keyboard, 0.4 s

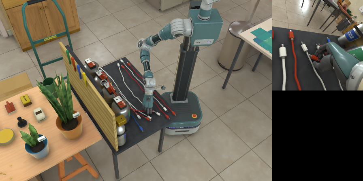R 116 1616 1147, 3 100 -1, -13 -1 -99, 21, tips 16 30 124, 24 65 125, 6 66 126, -10 41 66, -21 39 60. Base. Camera 2334, 1 77 64, 100 -1 0

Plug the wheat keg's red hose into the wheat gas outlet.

> a4 s1 z5 thumb -3 -1 0
